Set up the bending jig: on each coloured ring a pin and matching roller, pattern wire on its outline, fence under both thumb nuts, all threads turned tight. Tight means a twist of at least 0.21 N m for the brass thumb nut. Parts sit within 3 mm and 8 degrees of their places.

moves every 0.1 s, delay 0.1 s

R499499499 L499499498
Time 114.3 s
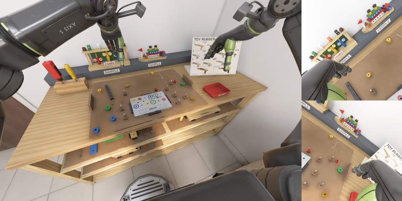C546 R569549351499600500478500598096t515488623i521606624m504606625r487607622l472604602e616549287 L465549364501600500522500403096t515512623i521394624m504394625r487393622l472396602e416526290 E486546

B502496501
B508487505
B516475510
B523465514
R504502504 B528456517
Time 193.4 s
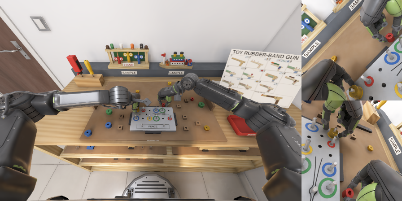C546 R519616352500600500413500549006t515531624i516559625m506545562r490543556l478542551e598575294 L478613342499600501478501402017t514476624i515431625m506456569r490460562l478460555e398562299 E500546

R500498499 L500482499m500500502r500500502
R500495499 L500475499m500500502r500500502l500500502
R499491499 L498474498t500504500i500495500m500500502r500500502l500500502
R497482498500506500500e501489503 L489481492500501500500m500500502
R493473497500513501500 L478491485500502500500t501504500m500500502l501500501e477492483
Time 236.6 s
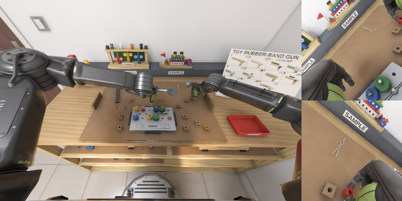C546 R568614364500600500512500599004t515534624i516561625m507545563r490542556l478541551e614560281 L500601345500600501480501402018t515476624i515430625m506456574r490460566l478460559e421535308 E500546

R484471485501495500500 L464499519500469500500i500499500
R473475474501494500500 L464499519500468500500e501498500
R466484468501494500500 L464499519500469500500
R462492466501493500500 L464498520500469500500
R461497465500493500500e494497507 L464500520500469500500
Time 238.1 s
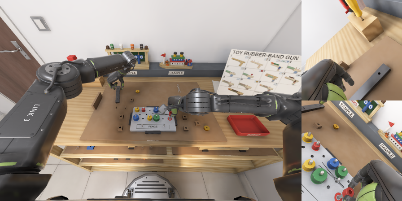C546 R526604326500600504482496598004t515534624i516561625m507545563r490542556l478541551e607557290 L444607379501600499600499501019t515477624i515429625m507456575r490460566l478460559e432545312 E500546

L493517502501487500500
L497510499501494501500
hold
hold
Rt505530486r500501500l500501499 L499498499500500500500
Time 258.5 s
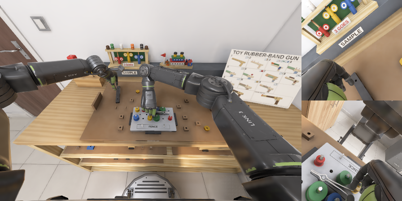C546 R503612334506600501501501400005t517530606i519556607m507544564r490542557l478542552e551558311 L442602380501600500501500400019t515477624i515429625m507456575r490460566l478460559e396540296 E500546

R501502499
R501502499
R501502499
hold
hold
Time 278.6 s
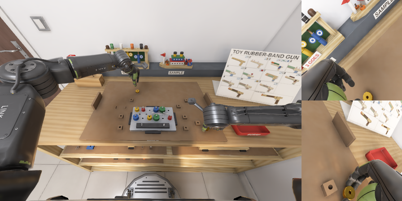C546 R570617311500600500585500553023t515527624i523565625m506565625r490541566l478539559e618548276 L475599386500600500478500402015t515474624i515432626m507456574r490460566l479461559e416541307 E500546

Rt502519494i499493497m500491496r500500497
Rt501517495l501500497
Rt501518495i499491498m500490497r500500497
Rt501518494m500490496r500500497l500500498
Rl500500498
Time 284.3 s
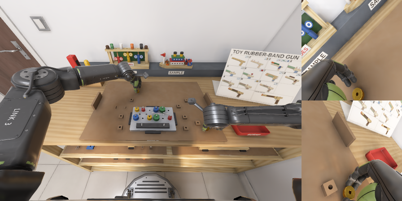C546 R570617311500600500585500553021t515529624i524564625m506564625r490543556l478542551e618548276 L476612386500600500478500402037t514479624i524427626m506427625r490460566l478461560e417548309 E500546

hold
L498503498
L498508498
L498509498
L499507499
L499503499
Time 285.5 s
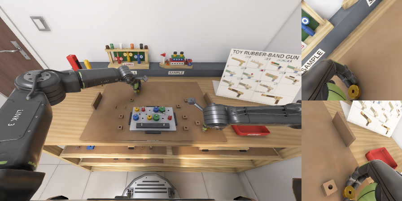C546 R570617311500600500585500553021t515529624i524564625m506564625r490543556l478542551e618548276 L475617385500600500478500402030t515475624i524431626m506431625r490460566l478461560e417550309 E500546

Lt500499500i500502500m500502500
Lt500492498i499504499m500504499r500500499l500500499
Lt501482494i499508497m500508496r500500497l501500497
Lt502475491i498512496m499511495
Lt502478492r500500497l501499497
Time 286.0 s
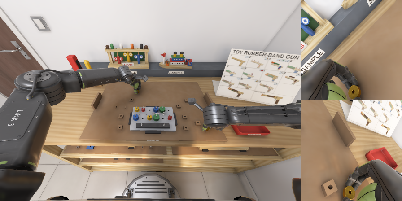C546 R570617311500600500585500553021t515529624i524564625m506564625r490543556l478542551e618548276 L475617385500600500478500402021t515471624i524435625m506434625r490460565l478461559e417550309 E500546

Lt502478493m499512496r500500497l501499497
Lr500500497
Lt502479493m500511496r500500497l500500498
Lt502481494m500510496r500500497l500500498
Lt502484495i499509498m500508497l500500498
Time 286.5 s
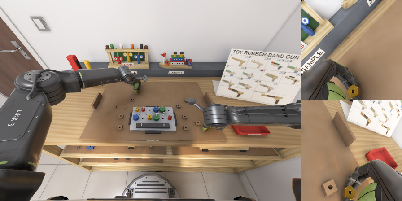C546 R570617311500600500585500553021t515529624i524564625m506564625r490543556l478542551e618548276 L475617385500600500478500402019t515470624i523436625m505435625r490460560l479460555e417550309 E500546

L499496499t501486496i499508498r500499498l500499498
L500492498t501487496i499507498m501507497r500499498l500499498
L500481495t501488497m501506498
L501471489500501500500t501488497i499506498r499499499l500499499
L504472473500502500500t501488497e487478492
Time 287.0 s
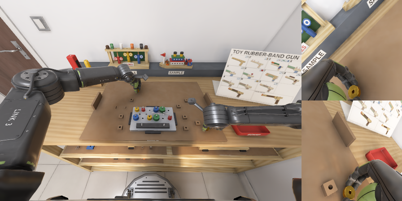C546 R570617311500600500585500553021t515529624i524564625m506564625r490543556l478542551e618548276 L475613385500600500478500402020t515471624i524436625m506435625r491459557l479459552e416548308 E500546

L506479458500502500500r499499499
L508488450500502500500t501488497i499505499m499505498r500498499
L508495448500502501500
L508499447500503501500
L509499447500503500500
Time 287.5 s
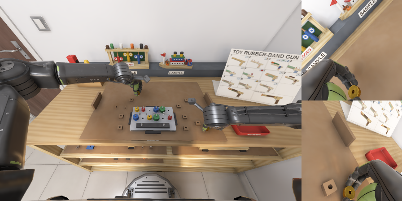C546 R570617312500600500585500553021t515529624i524564625m506564625r490543556l478542551e618548276 L479603363500600501475501403020t515471624i524435625m506435625r490457556l478459551e407538303 E500546

L509499447500502500500
L509498447500502500500t501490497
L509498447499503500500
L509499447499503500500e503493500
L509500451500503500500
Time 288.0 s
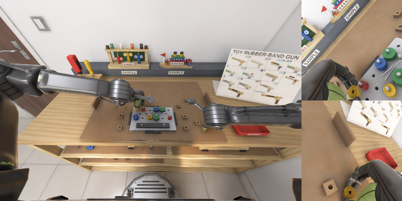C546 R570617312500600500585500553021t515529624i524564625m506564625r490543556l478542551e618548276 L484603334499600502470501405020t515471624i524435625m506435625r490457556l478459551e403536300 E500546

L508502455t501488497i499507498m500506498
L505507470499501500500t501487497
L502509486499501500500t501486496i499508498m500508498
L500506495
Lt501487496m500507497
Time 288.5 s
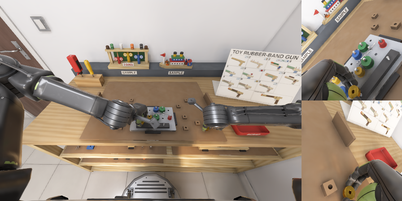C546 R570617312500600500585500553021t515529624i524564625m506564625r490543556l478542551e618548276 L488606315499600502467501406020t515470624i524436625m506435625r490457556l478459551e406536302 E500546

Lt501488497i499507498m500506497
Lt500489497i499506498
Lt500490497i499505498m500505498
L499500500
L499501501t501489497
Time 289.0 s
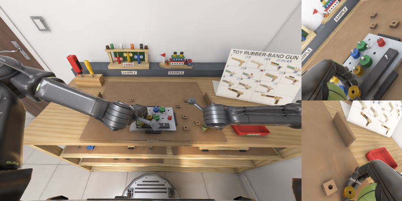C546 R570617312500600500585500553021t515529624i524564625m506564625r490543556l478542551e618548276 L488607315499600501467501406020t515471624i524436625m506435625r490457556l478459551e407537302 E500546

L499502501t501486496i499506498m500506498
L499501501t502484495i499507498m500507497
L499500500t502483495
L499500500i499508498m500508497
L499501499
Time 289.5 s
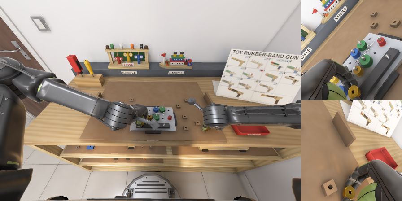C546 R570617312500600500585500553021t515529624i524564625m506564625r490543556l478542551e618548276 L487608316499600501467501406020t515471624i524436625m506435625r490457556l478459551e406537303 E500546

L499501499
hold
hold
Lt502485496m500507498
hold
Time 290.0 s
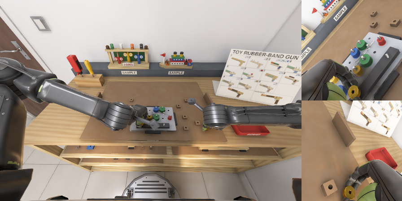C546 R570617312500600500585500553021t515529624i524564625m506564625r490543556l478542551e618548276 L487609316499600501467501406020t515471624i524436625m506435625r490457556l478459551e406538303 E500546

hold
L500501499t501486496i499507498
L500502499
L499503499t501487497i499506499m500506498
L499502499
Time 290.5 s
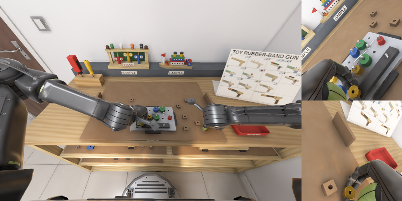C546 R570617312500600500585500553021t515529624i524564625m506564625r490543556l478542551e618548276 L488609316499600501467501406020t515471624i524436625m506435625r490457556l478459551e407538303 E500546

Lt501488497
L499500499500504500500t501489497i499505498m500505498
L499501499500522500500t501490497m500504498
L499501499500538500500t501492498i499503499m500503499e472494481
L499500499500530500500t501490498i499503499
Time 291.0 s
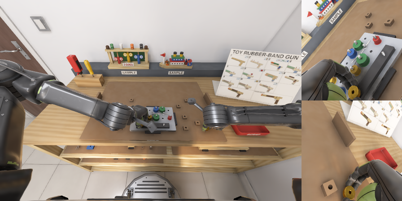C546 R570617312500600500585500553021t515529624i524564625m506564625r490543556l478542551e618548276 L487610316499600501454501411020t515472624i524437625m506436625r490457556l478459551e403539301 E500546

L499500499500512500500t501486497i499506499m500505499
Lt500485496i499507498m500506498
hold
Lt500489497i499505498m500504498
L500500499500499500500t500496499i500502500m500502500
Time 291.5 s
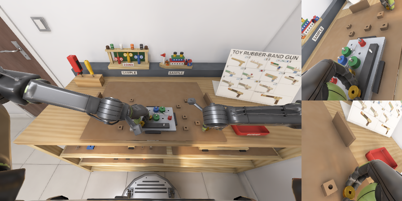C546 R570617312500600500585500553021t515529624i524564625m506564625r490543556l478542551e618548277 L487610316499600502432501427020t516471624i524436625m506436625r490457556l478459551e398537297 E500546

L500501499500497500500t500501500i500499500m500499500
L500501499500495500500t500503500i500497500m500497500
L499500499500493500500t500504500i500495500m500495500
L499499499500477500500t500504500i500495500m500495500
L500499499501457499500m500497500r500501502l500501501
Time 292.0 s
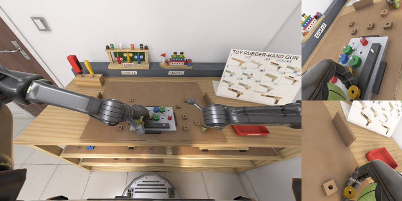C546 R570617312500600500585500553021t515529624i524564625m506564625r490543556l478542551e618548276 L487610316499600501437501422026t515474624i524433625m506433625r490457556l478459551e399538298 E500546

L501499499501448499500t500501500r500502504
L500498500501447499500r500501503l501502505e554504523
L500498500501446500500m501500500r500501506
L499498499501446500500r500501505l500501503e554495513
L499499498501446500500r500501505l500500502e552482506
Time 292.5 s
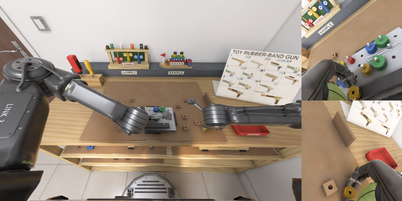C546 R570617312500600500585500553021t515529624i524564625m506564625r490543556l478542551e618548276 L487610316500600501524501403032t515477624i524430625m506430625r490459560l479461555e423541310 E500546

L498499499501446500500r500500502l500500502e546477500
L498499499501446500500r500500502e536482498
L499498499501446500500l500500502e527493499
L499498499501447500500e519494498
L499500499500448499500l501500502
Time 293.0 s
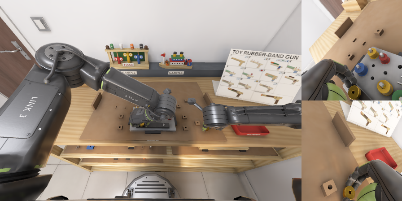C546 R570617312500600500585500553021t515529624i524564625m506564625r490543556l478542551e617548277 L487610316499600502596501471032t515477624i524430625m507430625r490460565l478461558e444533310 E500546

L499499499501447499500
L498499499501447499500e493510503
L498499499501447499500
L499499498500447499500
L499500498500448499500
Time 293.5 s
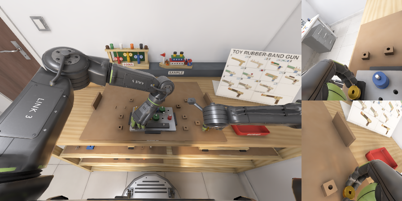C546 R570617312500600500585500553021t515529624i524564625m506564625r490543556l478542551e617548276 L487610316499600502575499566032t515477624i524430625m507430625r490460566l479461560e443536311 E500546

L499500499501448499500
L499500499501447499500
L498499498501447499500
L498499498501447499500
L499499498501448499500
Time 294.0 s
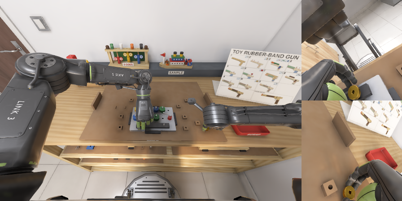C546 R570617312500600500585500553021t515529624i524564625m506564625r490543556l478542551e618548276 L487610316499600501482499598032t515477624i524430625m507430625r490460566l479461560e425538309 E500546

L500499498501446499500
L500499498501448499500t500495500i500504500m500504500
L499499498501466499500
L499499498500485499500t500495500i500504500m500505500
L500499499500496500500t500498499i499500500m500501500
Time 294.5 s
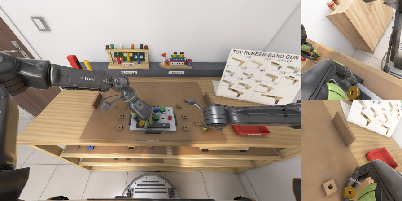C546 R570617312500600500585500553021t515529624i524564625m506564625r490543556l478542551e618548276 L488610316499600501412499547026t515474625i524433625m507433625r490460566l479461560e406533301 E500546

Lt501489497i499504499m499504498r500500498l500500498
Lt501485496i499505499m499505498r500500497
L500499499500503500500l501500497
L500499499500521500500t501484496i500505499m500506498r500500497l501500497
L500499499500543500500t501482494i500506498m500508497r500500497
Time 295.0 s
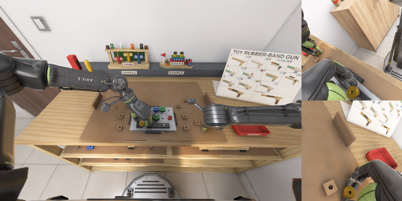C546 R570617312500600500585500553021t515529624i524564625m506564625r490543556l478542551e618548276 L487610316499600501411499545021t516471624i523436625m506435625r490460563l479461558e406532300 E500546

L501499499500553500500t500481494i499507498r500500497l500500498
L501499499499555501500t500479493i499509497m500511496r500500497l500500498
L501498499499556501500t499478492m500512496l500500498e548504516
L501498498499556501500r500499497l500499498
L501498498499556501500t499479493m500510496l500499498
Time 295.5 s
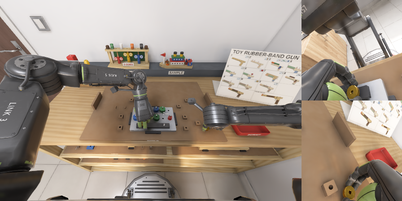C546 R570617311500600500585500553021t515529624i524564625m506564625r490543556l478542551e618548276 L487610316500600502482498598019t517470624i524437624m506435625r491460559l479461554e424539309 E500546

L501498498499556501500t499480493i498507498
L500498498499556501500t498482494i499506498m500508497r499499499l500499499
L500498498499556501500t498484495i499505499r499499499l500499499
L500498498499555501500t497485496i499505499m500507498e521490498
L500498498499555501500t497486496i499504499r500499499l500499499
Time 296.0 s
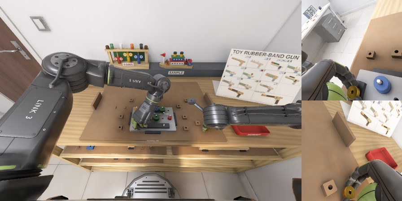C546 R570617311500600500585500553021t515529624i524564625m506564625r490543556l478542551e618548276 L487611316500600502577499564019t517471624i524437625m506435625r490459557l478459552e442538311 E500546

L499498498499556502500t497487497m500506498
L499498498500556502500t497488497i499504499r500498499
L499498498500555501500t497489497i499503499
L498498498499556501500t497490497m500505498
L498498498499555502500i500502499e481483495
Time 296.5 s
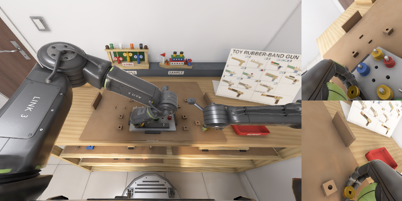C546 R570617312500600500585500553021t515529624i524564625m506564625r490543556l478542551e617548276 L487610316500600502594500466020t516471624i523437625m506435625r490457556l478458551e444532310 E500546

L498498498500555502500t497490497
L498498499500556501500i500503499
L498498499500556501500t498488497i499504499m500506498
L497498499500555501500t498486496m500507497e451492485
L498499499500556501500i499505499
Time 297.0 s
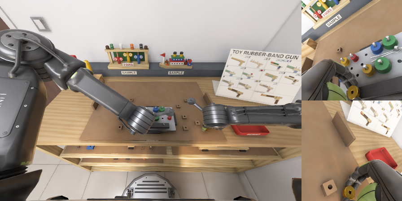C546 R570617312500600500585500553021t515529624i524564625m506564625r490543556l478542551e617548277 L488611316500600501519501402021t516471624i524436625m507435625r490457556l478458551e427525306 E500546

L498499499500556501500
L498499499500554501500e459494477
L498498500501535500500
L498498501501514500500
hold
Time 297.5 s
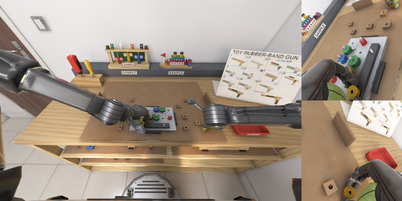C546 R570617312500600500585500553021t515529624i524564625m506564625r490543556l478542551e618548276 L488610315500600501433501425020t515471624i524436625m507434625r490457556l478458551e406522297 E500546

Lt498488497i499504499
Lt499490498i499503499m499506498
L498499501501498500500t500496499i500501499m500502499
L498499501501496500500t500501500i500499500m500499500e498507502
L499499501500495500500t500503500i500497500m500497500e497510503
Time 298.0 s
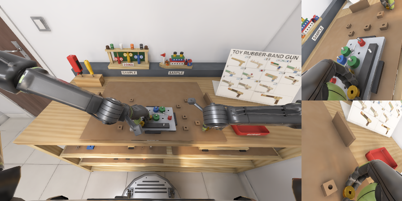C546 R570617312500600500585500553021t515529624i524564625m506564625r490543556l478542551e618548277 L488610316500600501433501426021t516471624i524436625m507434625r490457556l478458551e405522297 E500546

L499499500500493500500t500504500i500495501m500495500e498510504
L498499500501477500500i500496500m500496500
L499499499501458500500t500502500m500498500e532507519
L500499499501449499500i500498500r500501502l500501501
L501499499501446499500r500502506l501502505
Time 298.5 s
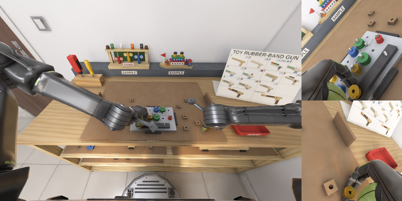C546 R570617312500600500585500553021t515529624i524564625m506564625r490543556l478542551e618548276 L488610316500600501473501404030t516476625i524431625m507429625r490457556l478458551e411527301 E500546

L500498500501445500500t499501500r500502504l500502504e554505518
L499499499501446500500r500502506l501502506
L499499499501446500500r500501505e545504508
L499499499501446500500r500501505l501501504
L500499499501447500500r500500502e528509504
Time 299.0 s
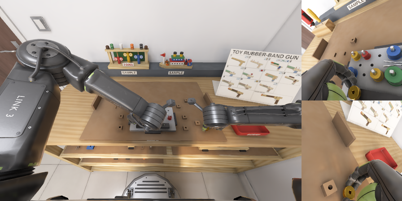C546 R570617312500600500585500553021t515529624i524564625m506564625r490543556l478542551e618548276 L487610316500600501569501428032t515477625i524430625m507429625r490460564l479461558e436531309 E500546

L499500499500447500500r500500501l500500501e521507502
Rt500509498m501496499 L499499499501447499500r500500501
L499499499501447499500
L499499499500447499500
L499499499501447499500
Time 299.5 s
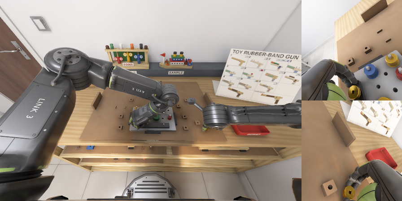C546 R570617312500600500585500553021t515529624i524564625m507565626r490543556l478542551e617548276 L487610316500600501598500521032t515477625i524430625m507429625r490460566l478461559e445536311 E500546

L498499499501447500500
L498500498501447499500e481506501
Rt501508498i499496499 L499500498501448499500
L499499498501448499500
L499499499501447499500
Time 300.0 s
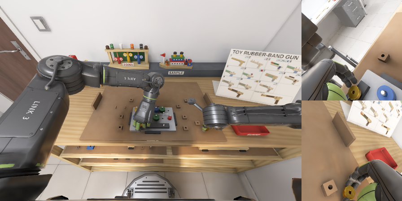C546 R570617312500600500585500553021t515529624i523564625m507565626r490543556l478542551e618548276 L487611315499600502533499594032t515477625i524430625m507429625r490460566l479461559e436541312 E500546

L499499499501447499500
L499500498501447499500e458496488
L499500498501447499500
L499499498501447499500
L499499498501450499500t500495500i500505500m500505500e464483479
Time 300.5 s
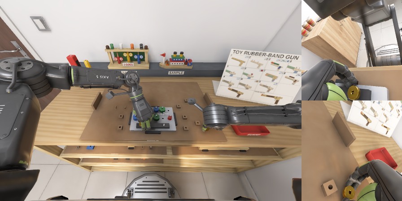C546 R570617312500600500585500553021t515528624i523564625m507565626r490543556l478542551e618548276 L488611316499600501437498577032t515477625i524430625m507429625r490460566l479461559e415540307 E500546

L499499498501466499500t500494500
L499499498501485499500i500505500m500505500
Lt500497499i500501499m500501499
L500499499500499500500t502488497i499504499m499504498r500500498l500499499
L500499499500500500500t503479493i499508497m499508496r500500497l501500497
